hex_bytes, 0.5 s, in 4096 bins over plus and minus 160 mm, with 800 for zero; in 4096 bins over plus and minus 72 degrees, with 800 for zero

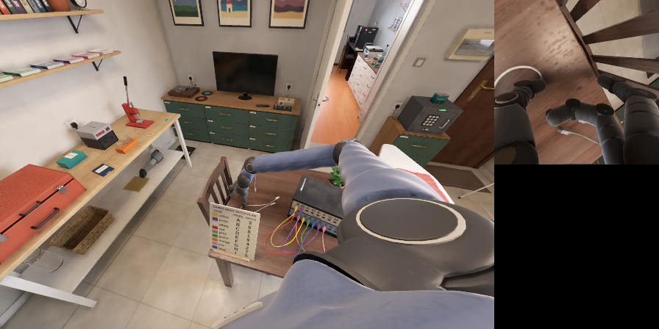R -67 945 684, -20 95 26, -60 -32 73, 54, tips 0 -66 174, 15 46 178, -15 -25 119. Base. Camera 1739, 0 69 72, 100 0 0

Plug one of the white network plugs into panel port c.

78E5427138037849769FB800800800800800800800800800800800800
